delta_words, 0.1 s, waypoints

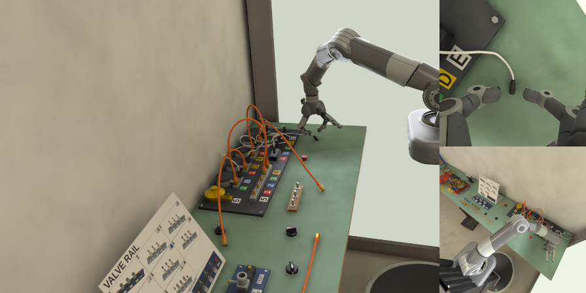R 351 981 1948, 4 100 2, 95 -5 31, 35, tips 0 -31 158, 30 125 157, 0 27 160, -30 122 159. Base. Camera 1019, -6 46 89, 99 12 0

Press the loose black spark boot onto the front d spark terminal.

R right 3 down 28 near 1 tipaway 2 tipleft 1 close 10t500505500i500500500m500493500r500503497 B500500500
